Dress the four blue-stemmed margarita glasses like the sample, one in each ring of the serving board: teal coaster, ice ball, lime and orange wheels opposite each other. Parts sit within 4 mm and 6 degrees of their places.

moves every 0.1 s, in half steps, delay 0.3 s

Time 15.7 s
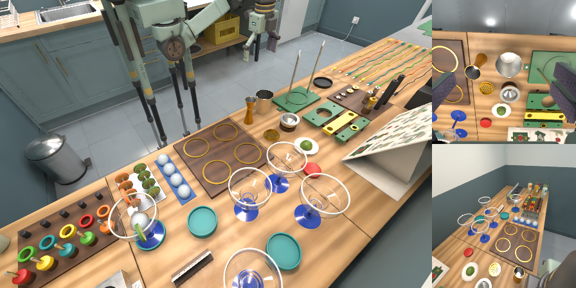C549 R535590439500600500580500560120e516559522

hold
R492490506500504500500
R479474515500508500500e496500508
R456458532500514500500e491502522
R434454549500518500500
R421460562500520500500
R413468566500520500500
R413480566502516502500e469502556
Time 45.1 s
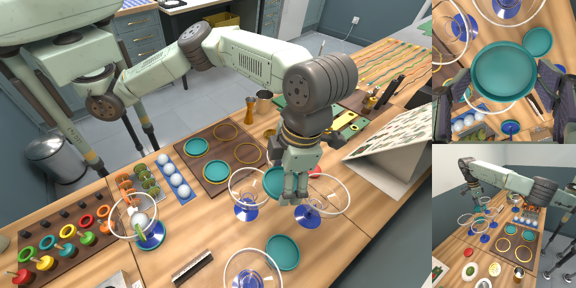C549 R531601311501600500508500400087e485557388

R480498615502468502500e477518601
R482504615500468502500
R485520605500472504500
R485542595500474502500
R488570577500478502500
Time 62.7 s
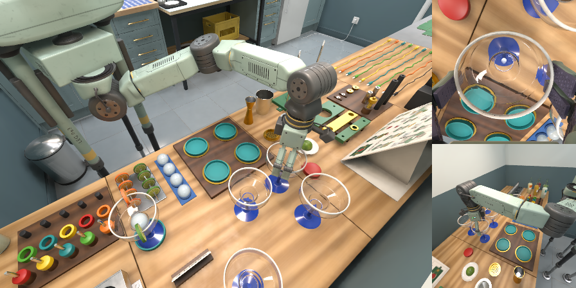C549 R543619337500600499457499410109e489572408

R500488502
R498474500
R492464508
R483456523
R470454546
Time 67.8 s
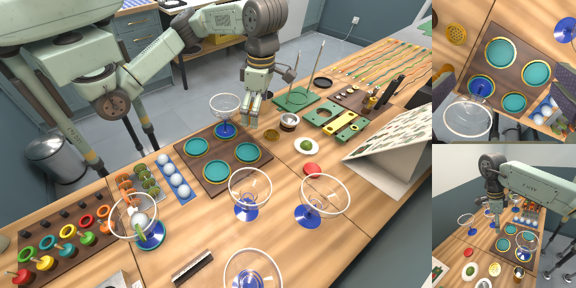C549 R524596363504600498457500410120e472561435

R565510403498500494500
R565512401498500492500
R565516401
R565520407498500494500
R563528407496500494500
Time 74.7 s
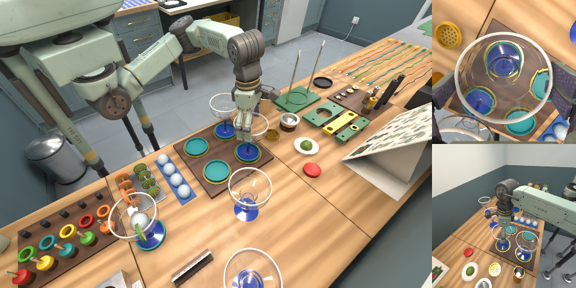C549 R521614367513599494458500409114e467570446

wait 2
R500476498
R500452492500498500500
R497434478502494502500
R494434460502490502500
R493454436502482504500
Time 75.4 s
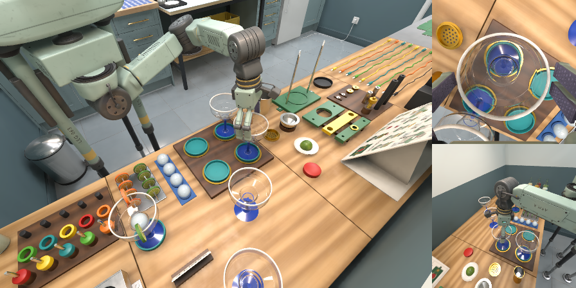C549 R522611366513599494458500409120e467569446

R490478416502476506500
R487496401502472508500
R485506395502470508500e547496409
R484512391500468508500e553516403
R486516391500468508500e543514404
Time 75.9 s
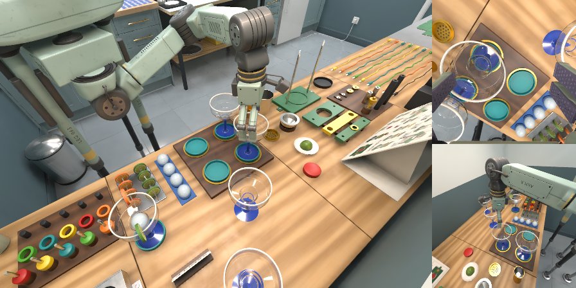C549 R520599354510599497469500405120e472559433

R486522391500468508500
R485530399500472506500
R490536428498480504500
R494536456498488502500
R499522484
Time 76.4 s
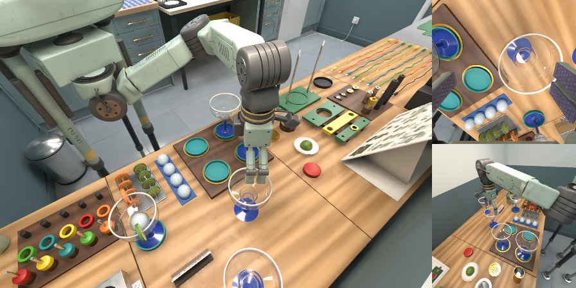C549 R516603323502600501500501400120e484560408

R500508496
R500502502498500500500
R500500502
R500502500
R498510498
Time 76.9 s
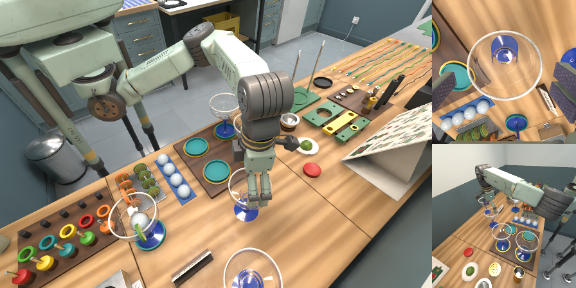C549 R515609314500600500508500400120e487562399

R498522498
R498532500
R500536500
R500532500
R500526500
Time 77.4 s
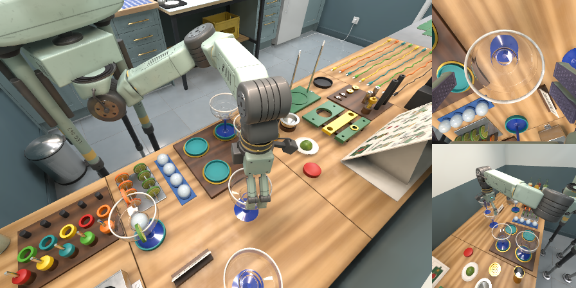C549 R515612314500600500508500400120e487563399

R500514500
hold
hold
R500500500500500502486
hold
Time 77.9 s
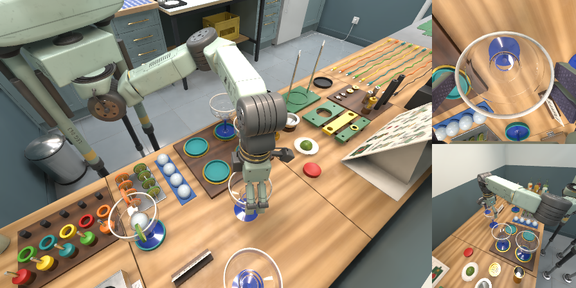C549 R515619314500600500508500400120e488566400

R500500500500500500500
hold
R500500500500500500494
hold
hold
R500498500
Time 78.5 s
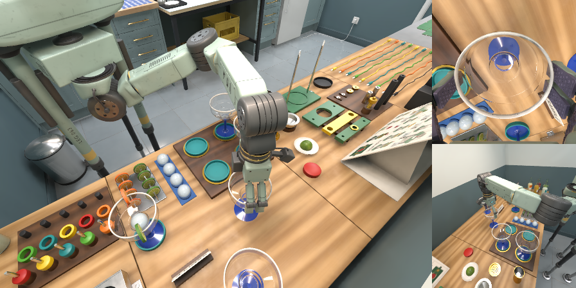C549 R515619314500600500508500400109e488566400

R500494500
R500482502
R496468504
R487458519
R476452535
R461454560
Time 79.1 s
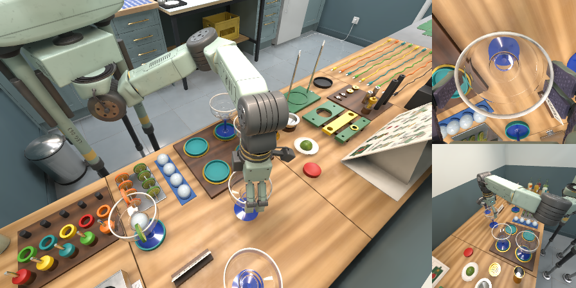C549 R515618314499600500508500400109e488565400

R448460581
R441468593
R437476597e459494596
R437482595e457502592
R437486595
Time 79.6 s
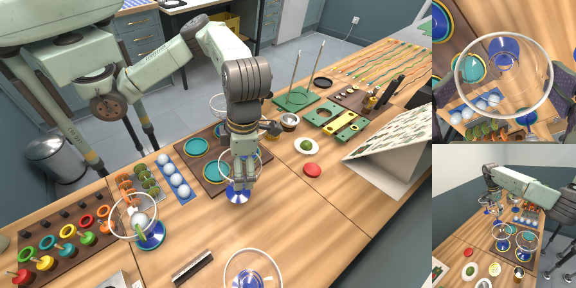C549 R507607326500600499508499400109e483559412

R435490599
R435494599
R437500597
R439506593502500502500
R444516583
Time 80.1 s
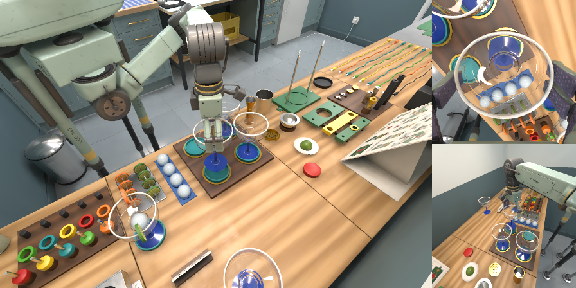C549 R490602351500600499508499400109e469559438

R455524568
R470530544
R483530523
R494520508
hold
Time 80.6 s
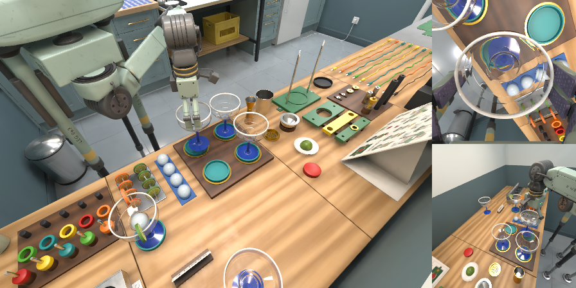C549 R475605373500600500508500400109e452566458

hold
hold
R500502498
R500508498500500498500e506508500
R500514498
R498516500
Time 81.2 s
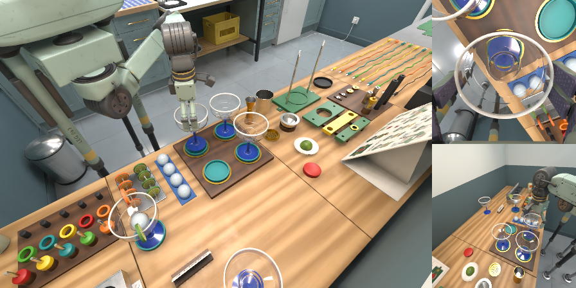C549 R473609376499600500508500400109e449570461

R500516500
R500516500
hold
R502510500500500500506
R502506502500500500504
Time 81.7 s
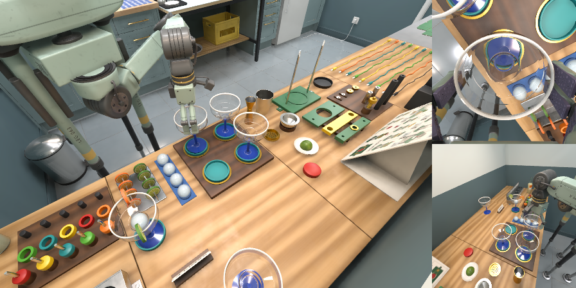C549 R473612376500600500508500400109e450571461

hold
hold
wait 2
R500492500
R500480500
R500472500
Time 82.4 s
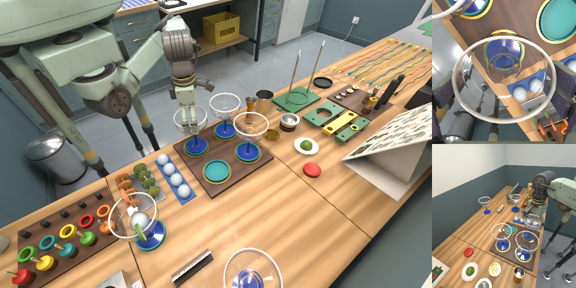C549 R473613376500600500508500400109e450572461

R500474500
R500484500
hold
hold
hold
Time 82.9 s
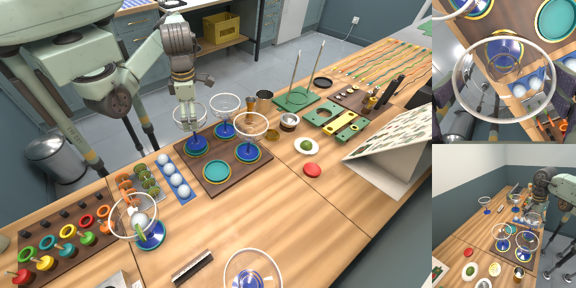C549 R473609376500600500508500400109e450570461

R502500500498500504500
R504500500498500506500
R504504502
R502510500
R500522500
R500528500
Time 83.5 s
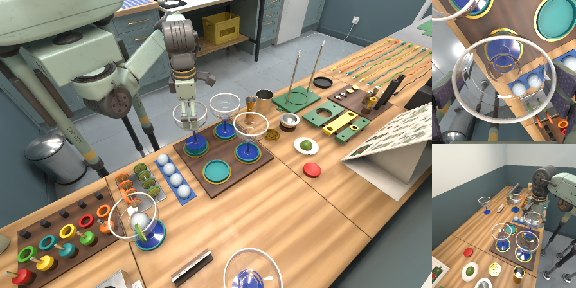C549 R473609376498600499508499400109e450570460

R500526500
R498520500
hold
R502510502
hold
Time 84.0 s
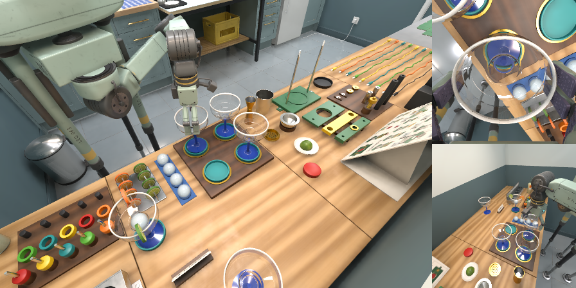C549 R473613376497600499508499400109e450573461

R502506502500498500500
hold
R502504500
R500492500
R500482500
